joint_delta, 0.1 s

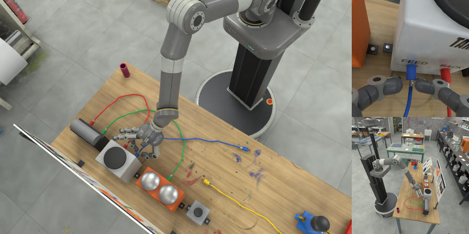R joints 5 61 13 98 35 -28 47, 786 41 58, 68 -4 -73, 20 -95 24, 17, tips 0 -23 157, 30 123 159, 0 17 160, -30 126 155. Torso joints 943. Base. Camera 823 459 1297, -21 -32 -92, -75 66 -7

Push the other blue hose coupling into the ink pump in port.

R507483522576471399531512t500495500i500501499m500508500r500499501 B500500500
